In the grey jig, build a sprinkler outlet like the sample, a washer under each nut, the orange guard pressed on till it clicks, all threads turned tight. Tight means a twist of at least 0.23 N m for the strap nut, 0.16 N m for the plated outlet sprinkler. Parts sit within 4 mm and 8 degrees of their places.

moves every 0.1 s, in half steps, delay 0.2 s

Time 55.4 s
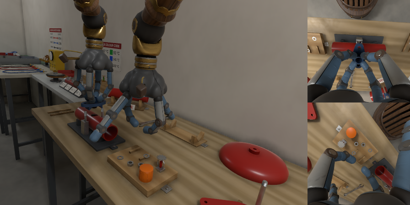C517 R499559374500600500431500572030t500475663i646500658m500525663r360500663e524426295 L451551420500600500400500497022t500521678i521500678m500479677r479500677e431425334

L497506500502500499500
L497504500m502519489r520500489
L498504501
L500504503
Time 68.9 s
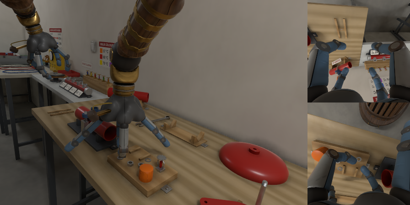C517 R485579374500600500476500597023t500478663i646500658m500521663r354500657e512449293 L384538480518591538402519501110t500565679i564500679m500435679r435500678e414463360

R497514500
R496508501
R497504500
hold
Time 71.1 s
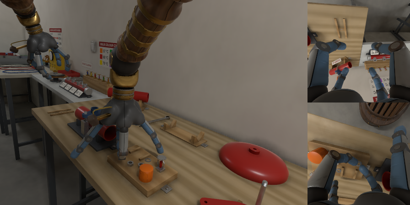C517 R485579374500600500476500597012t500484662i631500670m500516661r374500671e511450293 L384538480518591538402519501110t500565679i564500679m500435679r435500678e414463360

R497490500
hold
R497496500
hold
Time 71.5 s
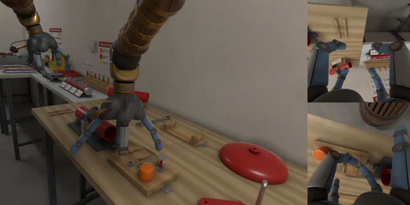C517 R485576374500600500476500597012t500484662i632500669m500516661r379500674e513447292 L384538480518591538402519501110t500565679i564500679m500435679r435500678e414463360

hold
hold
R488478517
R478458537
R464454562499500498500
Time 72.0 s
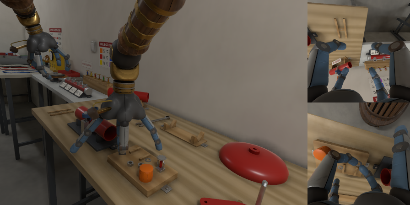C517 R485576374500600500476500597012t500484662i632500669m500516661r379500674e513447292 L384538480518591538402519501110t500565679i564500679m500435679r435500678e414463360

R453458586
R447462598e485506592
R443466601e481502597
R442466602e474504598
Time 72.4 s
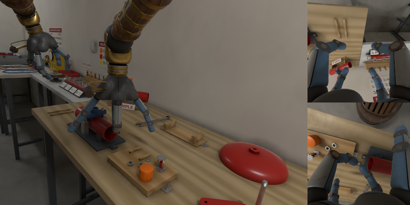C517 R477566390500600500476500597012t500484662i632500669m500516661r379500674e512447302 L384538480518591538402519501110t500565679i564500679m500435679r435500678e414463360

R443466601e467502595
R446468594e465498589
R451474585e465498582
R463484563e472498562
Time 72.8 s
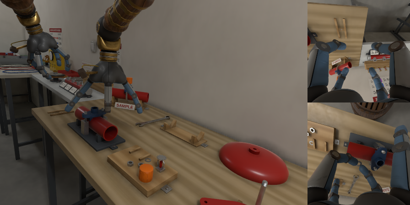C517 R464559413500600499476501597012t500484662i632500669m500516661r379500674e507447324 L384538480518591538402519501110t500565679i564500679m500435679r435500678e414463359

R477494543
R490500523 L499498498
R493504508
hold
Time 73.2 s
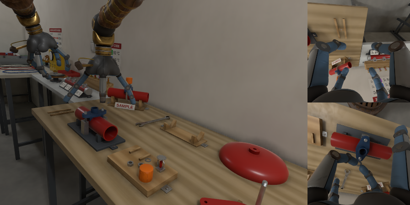C517 R457556426500600499476501597012t500484662i632500669m500516661r379500674e500447339 L383538480518591538402519501110t500565679i564500679m500435679r435500678e414463359

R497502500
hold
hold
hold
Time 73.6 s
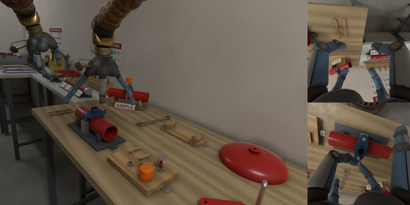C517 R457557427500600500476500597012t500484662i632500669m500516661r379500674e499448340 L384538480518591538402519501110t500565679i564500679m500435679r435500678e414463360

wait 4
R500500497
hold
hold
hold
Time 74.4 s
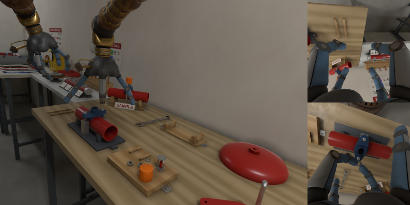C517 R457557426500600500476500597012t500484662i632500669m500516661r379500674e499448340 L383538480518591538402519501110t500565679i564500679m500435679r435500678e414463360

R498510497
R499520496
R499520498
R500516500
R499512498
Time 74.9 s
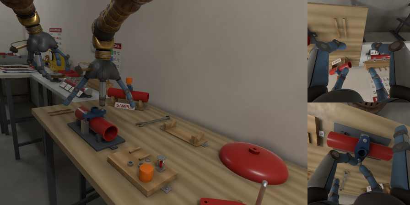C517 R457560426500600500476500597012t500484662i632500669m500516661r379500674e498449339 L383538480518591538402519501110t500565679i564500679m500435679r435500678e414463360

R499510498
R500506500
hold
R497500500
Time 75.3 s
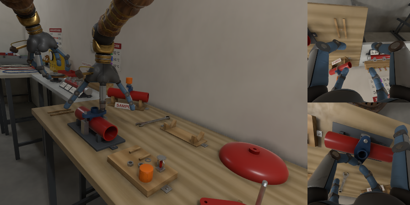C517 R458563426500600500476500597012t500484662i632500669m500516661r379500674e497450340 L383538480518591538402519501110t500565679i564500679m500435679r435500678e414463360

hold
R496498498
R496498495
R499500496
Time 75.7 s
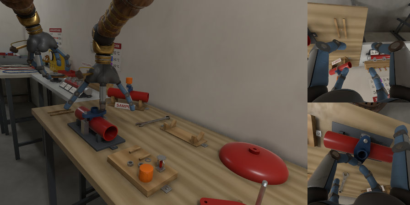C517 R457564427500600500476500597012t500484662i632500669m500516661r379500674e496451340 L383538480518591538402519501110t500565679i564500679m500435679r435500678e414463360

R502500496
R502500499
hold
R498500501
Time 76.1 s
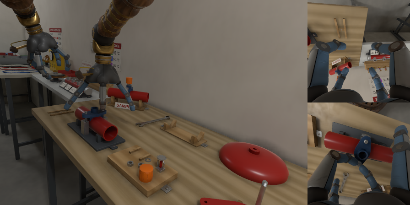C517 R458564426500600500476500597012t500484662i632500669m500516661r379500674e497451339 L383538480518591538402519501110t500565679i564500679m500435679r435500678e414463360

R496500501
hold
R496498498
R496500495
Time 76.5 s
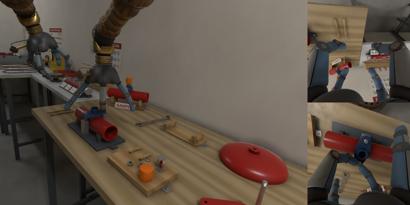C517 R458564427500600500476500597012t500484662i632500669m500515661r379500674e496451340 L383538480518591538402519501110t500565679i564500679m500435679r435500678e414463360

hold
R499502498
R500504500
R499506498
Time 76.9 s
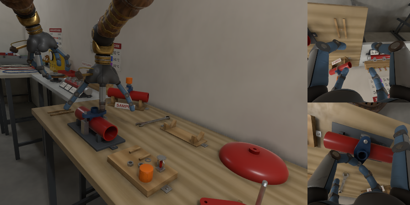C517 R457564426500600500476500597011t500484662i632500669m499515661r379500674e496451339 L383538480518591538402519501110t500565679i564500679m500435679r435500678e414463360

R498508497
R498508497i499500501m501499501
R498508497
hold
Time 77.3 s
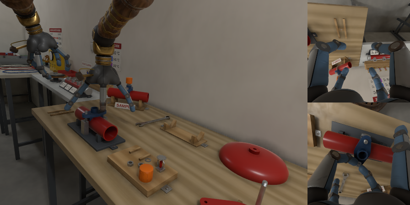C517 R458565427500600500476500597011t500484662i632500669m499514659r379500674e496451340 L383538480518591538402519501110t500565679i564500679m500435679r435500678e414463360

hold
R499498498
hold
hold
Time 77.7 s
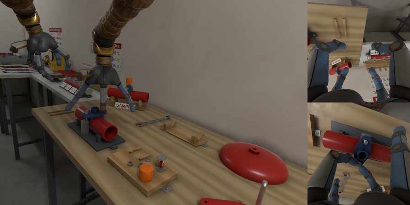C517 R458565427500600500476500597011t500484662i630500670m499514660r379500674e496451340 L383538480518591538402519501110t500565679i564500679m500435679r435500678e414463360

hold
R499498498
hold
hold
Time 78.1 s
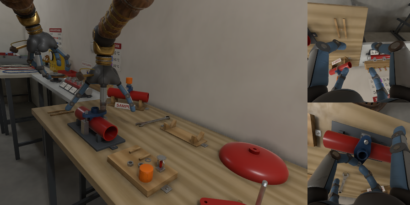C517 R458565427500600500476500597011t500484661i630500670m499515661r379500674e496451340 L383538480518591538402519501110t500565679i564500679m500435679r435500678e414463360

hold
Rt500502499i502500499m501498499
R496504498t500501499i501500499m500499499
R495508496500502500500t500499500i499500500m499500500
Ri499500500m500501500
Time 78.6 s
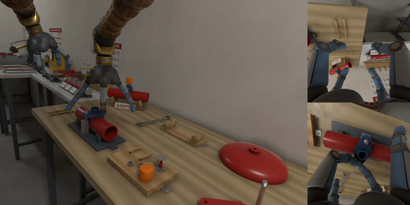C517 R458564427500600500476500597011t500484661i630500670m500515661r379500674e496451340 L383538480518591538402519501110t500565679i564500679m500435679r435500678e414463360

R496504495t500498500i499500501m501503501
R499502498500498500500t500498500i501500500m501503501
R499496498t500496500m500504501
R499480498t500494501i507500495m500507501r488500493
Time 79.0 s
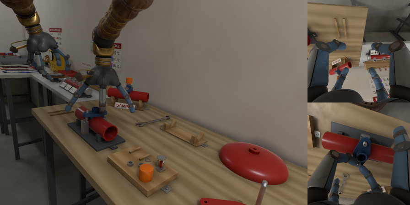C517 R457566426500600500477500597014t500483662i630500670m499516661r379500674e495452340 L383538480518591538402519501110t500565679i564500679m500435679r435500678e414463360

R499464498i511500491r484500490
R499466498t500497501i510500492r484500489
R497476500i509500492r487500491
R497486500t500499500i509500492r491500493
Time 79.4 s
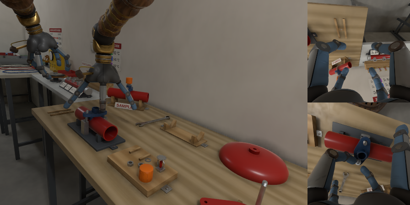C517 R458562426500600500476500597026t500477662i635500667m499522662r370500669e497451339 L383538480518591538402519501110t500565679i564500679m500435679r435500678e414463360

R499492498i509500492r494500495
Ri507500494r498500498
Ri503500497r497500497
Ri504500496
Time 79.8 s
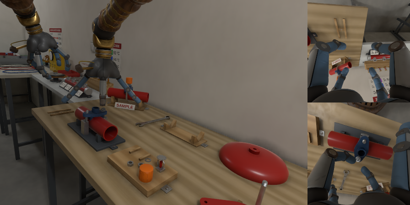C517 R457558426500600500476500597029t500475663i641500662m499524662r358500661e498450339 L383538480518591538402519501110t500565679i564500679m500435679r435500678e414463360

Rr495500496
R499500496r497500497
R502504486r497500497
R505510476r495500496
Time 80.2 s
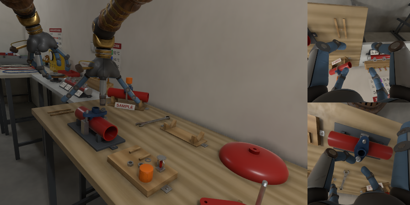C517 R458558426500600500476500597029t500475663i642500661m499524662r359500662e498449339 L383538480518591538402519501110t500565679i564500679m500435679r435500678e414463360

R507512472r495500496e508502484
R506512475e508500487
R505510486r497500497
R500508500
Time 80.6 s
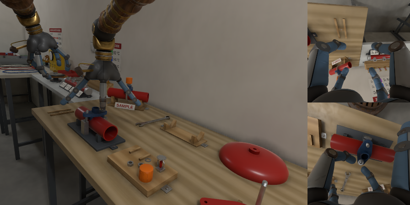C517 R459560422500600500476500597029t500475663i642500661m499524662r357500660e500450335 L383538480518591538402519501110t500565679i564500679m500435679r435500678e414463360

R499506506
R499506506
R499502506
R499500506
